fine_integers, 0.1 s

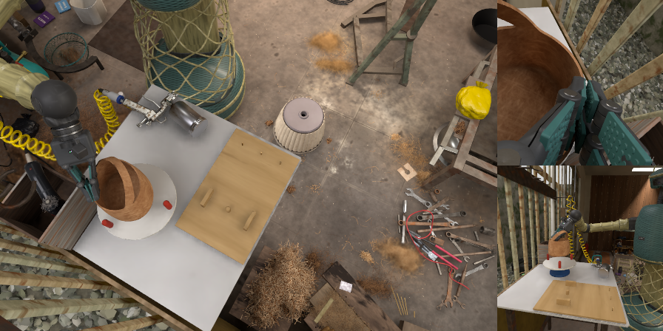R 938 -101 243, 70 15 -70, 33 -93 13, 2. Base. Camera 1184 279 1054, -35 1 -94, 2 100 0
93765,-10051,24302,-28310,-5696,-12149,212,0,0,0

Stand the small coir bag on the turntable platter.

93788,-9997,21998,-28312,-5667,-12153,0,3,-1,3
